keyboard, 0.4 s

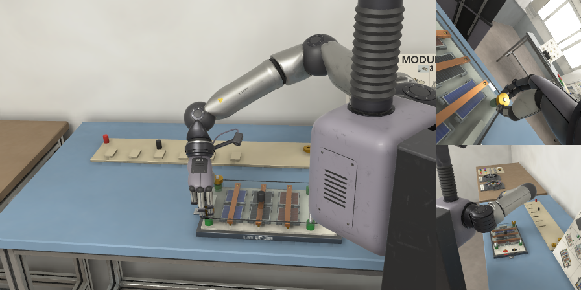R -54 637 959, 0 100 -2, -5 -2 -100, 18, tips 12 24 104, 21 56 105, 5 54 105, -8 36 47. Base. Camera 694, -2 45 89, 100 5 0

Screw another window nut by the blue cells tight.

> e13 x14
